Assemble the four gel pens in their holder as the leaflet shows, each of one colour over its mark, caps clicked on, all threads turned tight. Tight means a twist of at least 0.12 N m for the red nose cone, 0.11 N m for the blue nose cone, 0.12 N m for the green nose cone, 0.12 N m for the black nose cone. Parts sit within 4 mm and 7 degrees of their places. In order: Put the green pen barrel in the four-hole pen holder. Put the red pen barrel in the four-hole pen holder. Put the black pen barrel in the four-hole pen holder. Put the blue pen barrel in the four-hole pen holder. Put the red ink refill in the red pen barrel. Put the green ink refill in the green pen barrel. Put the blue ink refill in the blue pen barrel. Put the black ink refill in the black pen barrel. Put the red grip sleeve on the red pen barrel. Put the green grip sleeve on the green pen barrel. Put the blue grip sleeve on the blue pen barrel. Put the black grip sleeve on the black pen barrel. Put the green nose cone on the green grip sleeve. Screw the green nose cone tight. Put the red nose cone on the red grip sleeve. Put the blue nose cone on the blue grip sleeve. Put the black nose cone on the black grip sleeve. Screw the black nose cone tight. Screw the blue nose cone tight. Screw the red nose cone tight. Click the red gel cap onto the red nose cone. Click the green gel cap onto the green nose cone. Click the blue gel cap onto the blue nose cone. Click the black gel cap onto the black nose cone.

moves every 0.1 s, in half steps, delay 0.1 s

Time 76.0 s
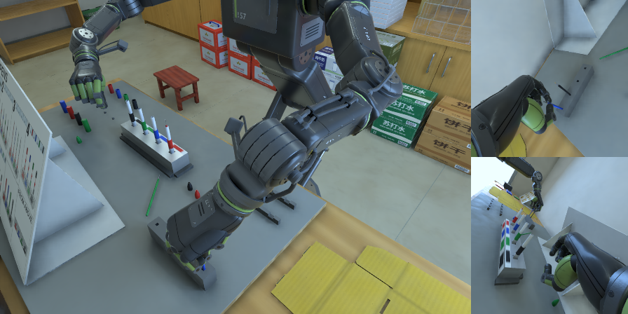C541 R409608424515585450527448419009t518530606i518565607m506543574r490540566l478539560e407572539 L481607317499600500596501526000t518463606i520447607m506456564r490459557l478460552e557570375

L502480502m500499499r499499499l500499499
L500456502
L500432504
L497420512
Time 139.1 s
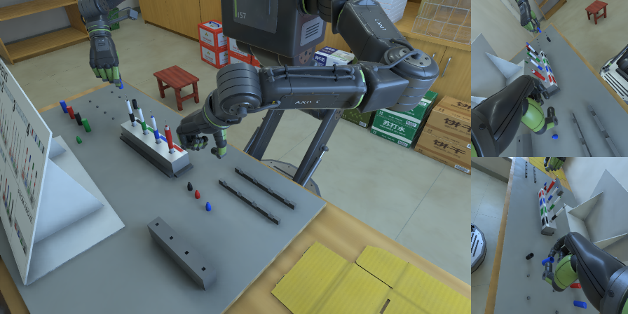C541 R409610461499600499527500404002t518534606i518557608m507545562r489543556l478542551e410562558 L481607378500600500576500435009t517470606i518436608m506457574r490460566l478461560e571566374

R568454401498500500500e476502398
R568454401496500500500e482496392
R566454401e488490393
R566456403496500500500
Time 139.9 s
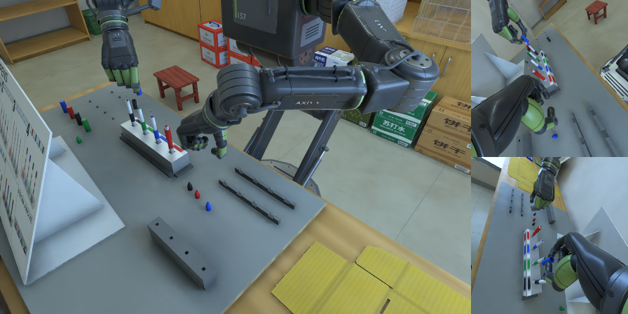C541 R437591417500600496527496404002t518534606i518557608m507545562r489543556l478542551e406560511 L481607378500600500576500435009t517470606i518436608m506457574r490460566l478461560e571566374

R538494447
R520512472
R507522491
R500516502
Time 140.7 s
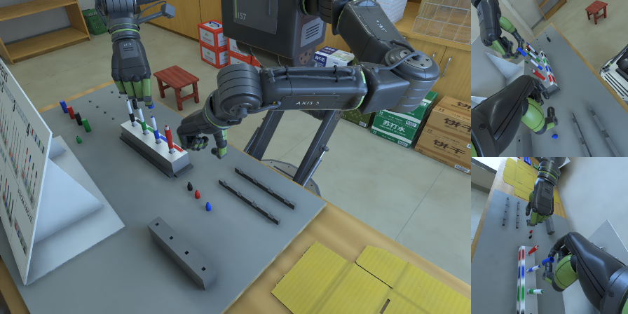C541 R446592404501600494527494404002t518534606i518557608m507545562r489543556l478542551e410560498 L481607378500600500576501435009t517470606i518436608m506457574r490460566l478461560e571566374

hold
R500498506
hold
hold
hold
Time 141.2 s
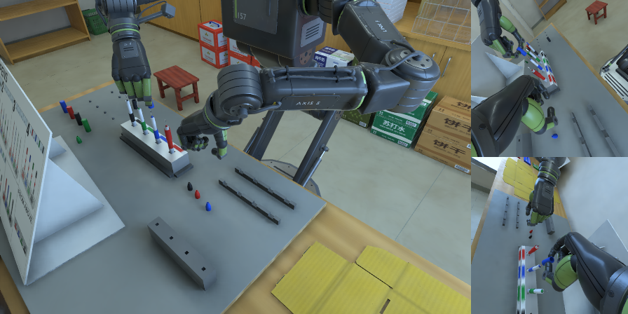C541 R446592404501600494527494404002t518534606i518557608m507545562r489543556l478542551e410560498 L481607378500600500576501435009t517470606i518436608m506457574r490460566l478461560e571566374

R496508504498500502500
R494516504494500502500e497508510
R496522504496500502500e497508510
R498522502
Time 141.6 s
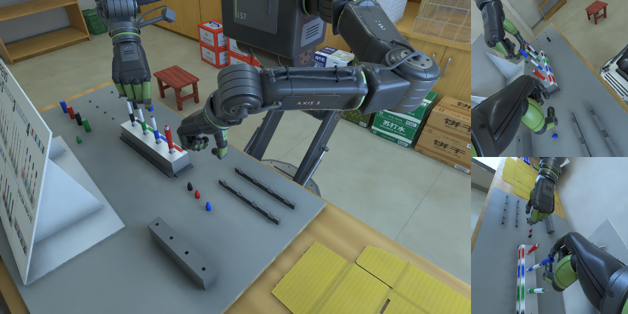C541 R445594404500600492527492404002t518534606i518557608m507545562r489543556l478542551e410561499 L481607378500600500576501435009t517470606i518436608m506457574r490460566l478461560e571566374

R502516502
hold
hold
Rt501506497i502492495
hold
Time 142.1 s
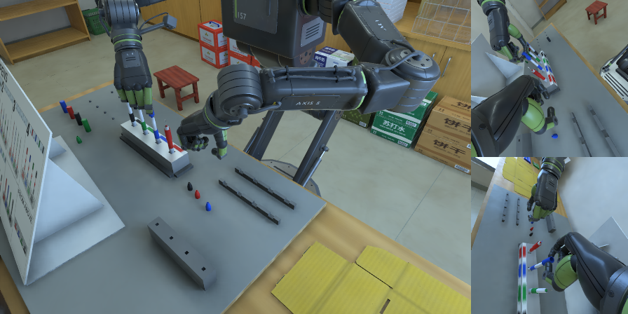C541 R445597404500600492527492404002t518534606i518557608m507545562r489543556l478542551e410563500 L481607378500600500576501435009t517470606i518436608m506457574r490460566l478461560e571566374

R498502502498500500500
R498506502
R500510504
R502508504
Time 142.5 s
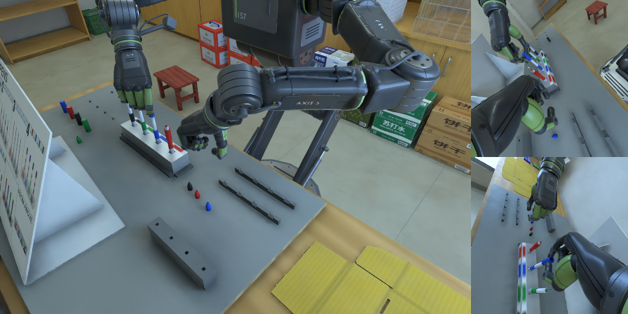C541 R445598404500600491527492404002t518534606i519557608m507545562r489543556l478542551e410563500 L481607378500600500576501435009t517470606i518436608m506457574r490460566l478461560e571566374

R502508502
R500508502
R500510502
R500510504
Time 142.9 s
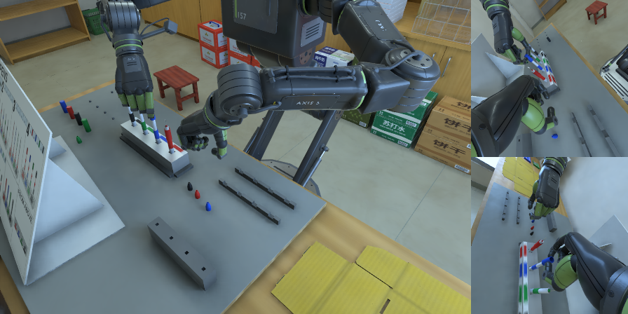C541 R445600404500600491527492404002t518534606i519557608m507545562r489543556l478542551e410564500 L481607378500600500576501435009t517470606i518436608m506457574r490460566l478461560e571566374

R500508504
R500508502
R500508502
R500508502
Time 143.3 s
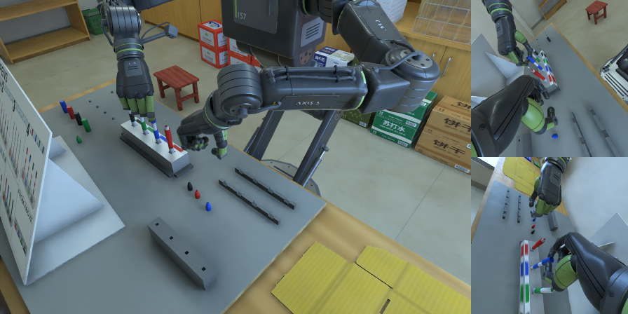C541 R445603404500600491527492404002t518534606i519557608m507545562r489543556l478542551e410566500 L481607378500600500576501435009t517470606i518436608m506457574r490460566l478461560e571566374

R500508504
R500510504
R500510504
R500508502
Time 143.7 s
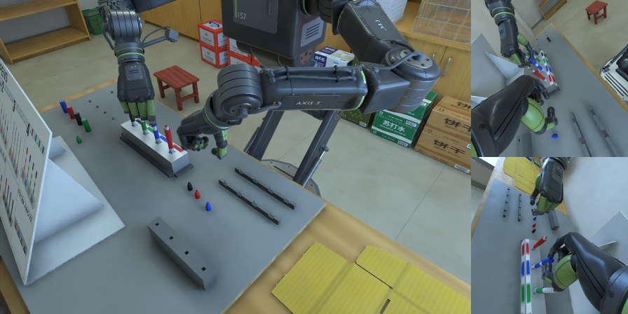C541 R445605404500600491527492404002t518534606i519557608m507545562r489543556l478542551e410567501 L481607378500600500576501435009t517470606i518436608m506457574r490460566l478461560e571566374

R500508502
R502508502
hold
hold
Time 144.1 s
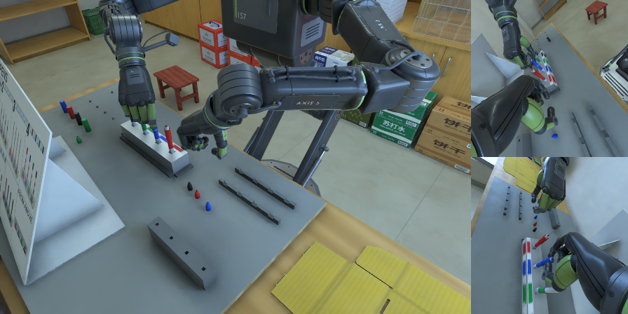C541 R445607404499600491527492404002t518534606i519557608m507545562r489543556l478542551e410568501 L481607378500600500576501435009t517470606i518436608m506457574r490460566l478461560e571566374

hold
Rt500503499i500496498
Rt500500499i500499500
Rt500498500i500502500
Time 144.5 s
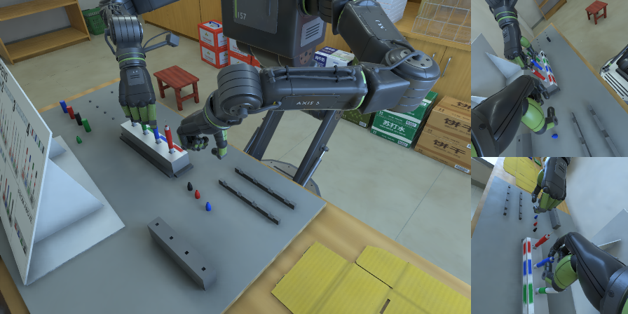C541 R445607404499600491527492404002t518534606i519557608m507545562r489543556l478542551e410568501 L481607378500600500576501435009t517470606i518436608m506457574r490460566l478461560e571566374

Rt500495500i500504499
Rt499494500i499507499m500499503r500499502l500499501
Rm500498507r501496504l501498505
Rt499500500m500499509r500499505l500499504
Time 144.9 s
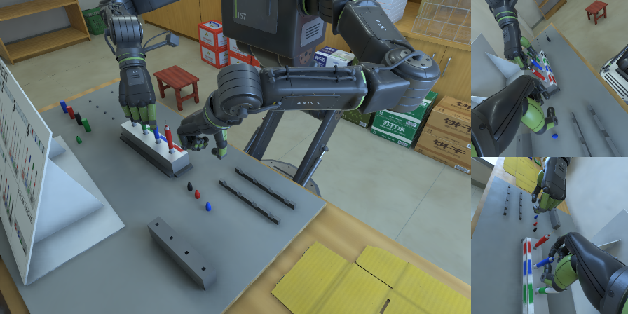C541 R445607404499600491527492404009t518529606i519562608m507545563r490543556l478541551e410568501 L481607378500600500576501435009t517470606i518436608m506457574r490460566l478461560e571566374

Rr500499503l501498504
Rm499501505r500501504l501499504
Rl501499504
R500484504r500501503
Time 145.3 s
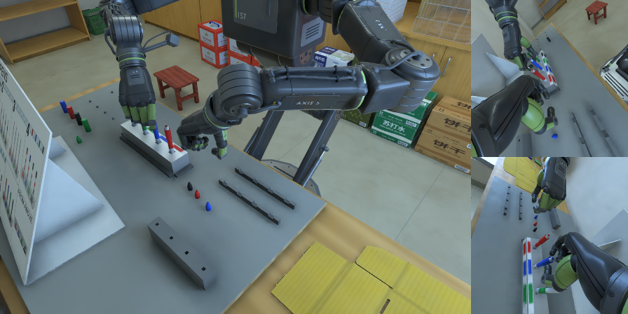C541 R445607404499600491527492404011t517529606i518565608m507543572r490541562l479539556e410568501 L481607378500600500576501435009t517470606i518436608m506457574r490460566l478461560e571566374

R500460504m500500501r500500502
R497440508t500498500i499501500
R495430514r500499501
R481440541i500501500r500499501
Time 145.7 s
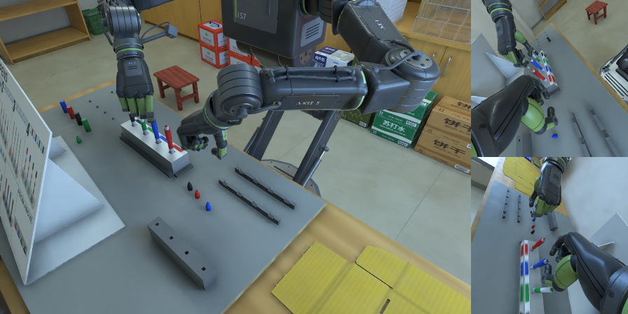C541 R445600404500600491527492404011t517529606i518566608m506544574r490541565l479539559e410565501 L481607378500600500576501435009t517470606i518436608m506457574r490460566l478461560e571566374

R460466579502500500500e474478574
R443492610504502500500
R438508622506500500500
R440524620506500500500
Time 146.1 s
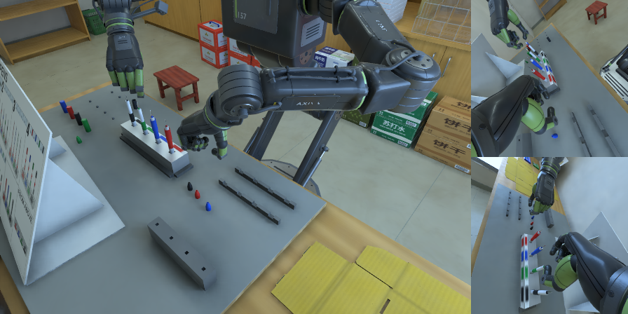C541 R439592415499600492527492404013t517527606i518567608m506544574r490540566l479539559e405560515 L481607377500600501576501435009t517470606i518436608m506457574r490460566l478461560e571566374

R443540614506500500500
R445556610
R448568604506500498500
R452574595
